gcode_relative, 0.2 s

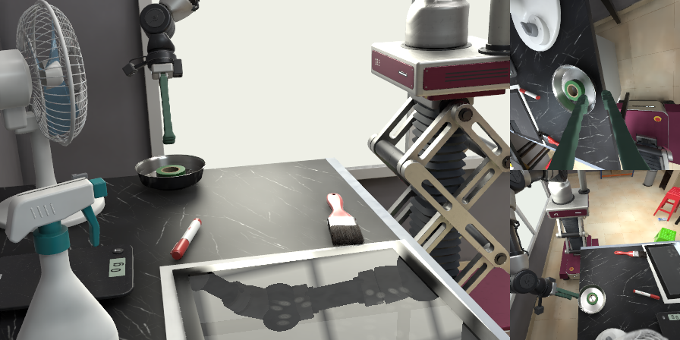R 703 84 842, 0 44 -90, 0 -90 -44, 28. Camera 753 1510 1244, -16 -93 -33, -98 18 -3

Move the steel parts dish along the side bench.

G91 G1 X0.5 Y-0.2 Z-0.6
